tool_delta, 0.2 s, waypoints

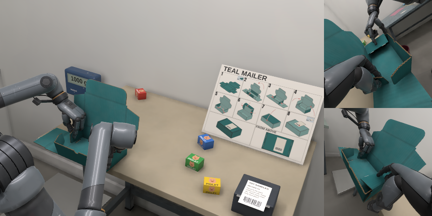R -151 740 997, -22 97 12, -5 -13 99, 51, tips 17 3 123, 28 97 125, 6 44 75, -13 40 67. L -306 762 1160, 3 100 -7, -94 5 34, 0, tips 12 -39 122, 24 -49 124, 6 -45 63, -14 -42 56. Base. Camera 801, 2 48 88, 100 -5 0

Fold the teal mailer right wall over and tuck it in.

R503498504497500513505t500497500i500503500m500500500r500500499 L500499514498504500500t509465481i497534475m500500500r500500500 B500500500
